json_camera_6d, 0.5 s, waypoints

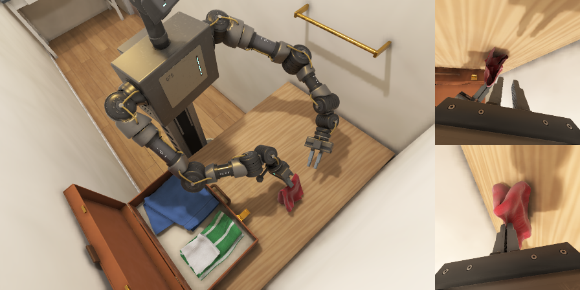R 322 174 1047, 61 65 44, -41 -21 89, 2. L 431 91 1066, -27 96 12, 79 29 -55, 19. Base. Camera 1927, -14 -48 -87
{"right": {"position": [0.322, 0.174, 1.047], "rotation": [-0.673, 0.726, -0.140, -0.412, -0.211, 0.886], "gripper": 0.002}, "left": {"position": [0.431, 0.091, 1.066], "rotation": [0.559, 0.055, 0.828, 0.785, 0.286, -0.549], "gripper": 0.019}, "base": [0.000, 0.000, 0.000]}

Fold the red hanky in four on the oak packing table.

{"right": {"position": [0.295, 0.170, 1.078], "rotation": [-0.673, 0.726, -0.140, -0.412, -0.211, 0.886], "gripper": 0.000}, "left": {"position": [0.431, 0.091, 1.066], "rotation": [0.560, 0.056, 0.827, 0.785, 0.284, -0.550], "gripper": 0.019}, "base": [0.000, 0.000, 0.000]}
